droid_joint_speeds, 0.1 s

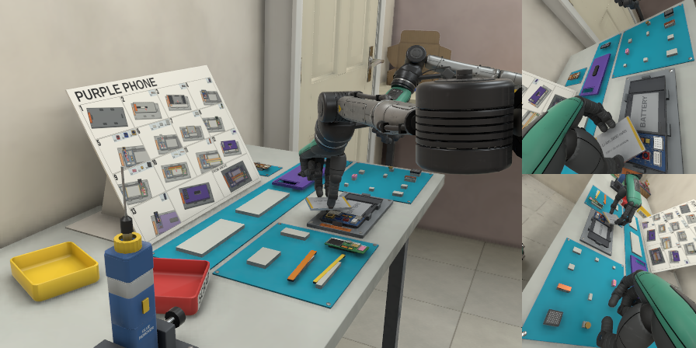R joints 64 55 -45 74 100 -83 -63, 552 -317 926, 0 -1 -100, 28 96 -1, 7, tips 17 31 106, 18 63 108, 6 43 74, -10 40 66, -22 39 60. L joints 94 38 -95 90 88 -45 -1, 569 47 904, 1 0 -100, -60 80 0, 41, tips 14 -18 124, 23 -73 125, 6 -76 125, -10 -43 56, -22 -42 51. Torso joints 242. Base. Camera 216 945 1263, 46 -83 -31, -87 -49 1

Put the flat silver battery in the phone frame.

[0.00, 0.00, 0.00, 0.00, 0.00, 0.00, 0.00, 0.93, 0.000, 0.000, 0.000, 0.000, 0.000, 0.000, 0.000, 0.000, 0.000, 0.000, 0.000, 0.000, 0.000, 0.000, 0.000, 0.10, -0.15, -0.15, 0.31, -0.96, -0.13, 1.63, 0.72, 0.000, 0.000, 0.000, 0.000, 0.000, 0.000, 0.000, 0.000, 0.000, 0.000, 0.000, 0.000, 0.000, 0.000, 0.000, 0.000, 0.000, 0.000, 0.00]
